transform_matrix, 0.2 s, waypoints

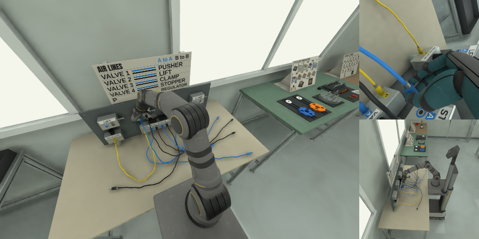R 558 145 229, 34 -23 -91, 1 97 -24, 9, tips 12 28 104, 21 50 106, 6 50 105. Base. Camera 14 127 759, 64 -28 -72, -40 -92 0
matrix: -0.939 0.009 0.343 0.558 -0.076 0.970 -0.232 0.145 -0.335 -0.243 -0.910 0.229; gripper: 0.009; thumb: 0.012 0.028 0.104; index: 0.021 0.050 0.106; middle: 0.006 0.050 0.105
base: 0.000 0.000 0.000

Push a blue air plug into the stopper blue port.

matrix: -0.948 0.016 0.319 0.562 -0.063 0.970 -0.236 0.145 -0.313 -0.244 -0.918 0.228; gripper: 0.000; thumb: 0.014 0.045 0.098; index: 0.018 0.039 0.102; middle: 0.005 0.043 0.103
